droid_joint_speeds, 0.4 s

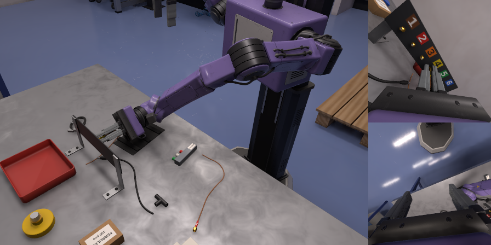R joints 154 42 61 107 97 118 -165, 392 -160 282, 0 0 -100, 0 100 0, 94. L joints 106 3 38 76 -136 -85 28, 738 99 78, 97 23 0, 15 -64 75, 8. Torso joints 666. Base. Camera 826 745 623, -38 -68 -63, -87 49 -1

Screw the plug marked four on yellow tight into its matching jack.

[0.00, 0.00, 0.00, 0.00, 0.00, 0.00, 0.00, 0.00, 0.19, -0.34, -0.44, -0.01, 0.31, 0.19, -1.82, 1.00, 0.001, 0.000, 0.000, 0.000]
